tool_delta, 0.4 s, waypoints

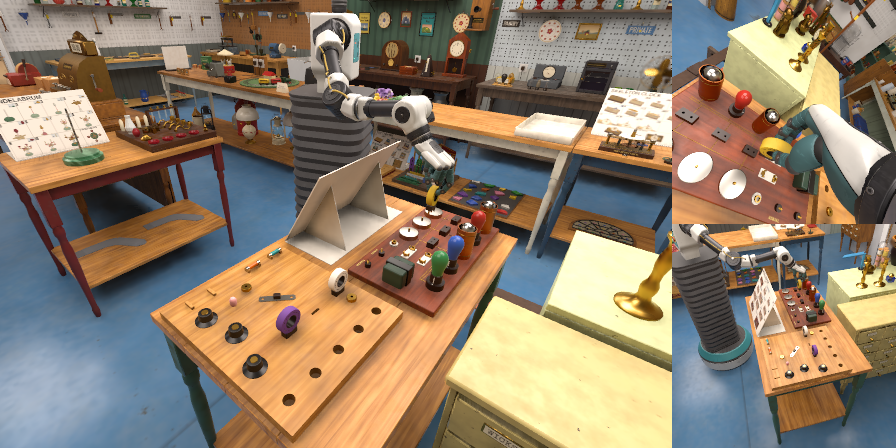R 287 409 884, 0 100 0, 78 0 -63, 13, tips 15 32 125, 23 59 127, 6 60 125, -10 43 56, -22 42 51. Base. Camera 597, 1 51 86, 100 -1 0

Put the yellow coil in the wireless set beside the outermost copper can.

R498500500500500501488t503518495i498488496m500494497r500499500l500500500 B512531499
